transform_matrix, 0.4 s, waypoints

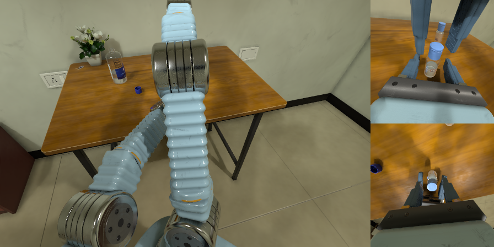R 334 -606 787, 1 0 -100, -79 -61 -1, 50. L 334 -607 734, 30 -92 -27, -95 -31 -1, 60. Camera 12 -74 1161, 35 -61 -71, -87 -49 0
right matrix: 0.612 -0.791 0.009 0.334 -0.791 -0.612 0.000 -0.606 0.006 -0.007 -1.000 0.787; gripper: 0.050
left matrix: 0.079 -0.950 0.302 0.334 -0.255 -0.312 -0.915 -0.607 0.964 -0.005 -0.267 0.734; gripper: 0.060

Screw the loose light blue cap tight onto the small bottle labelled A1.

right matrix: 0.610 -0.792 0.033 0.334 -0.790 -0.611 -0.045 -0.604 0.056 0.001 -0.998 0.815
left matrix: 0.078 -0.950 0.302 0.331 -0.253 -0.312 -0.916 -0.598 0.964 -0.005 -0.264 0.739
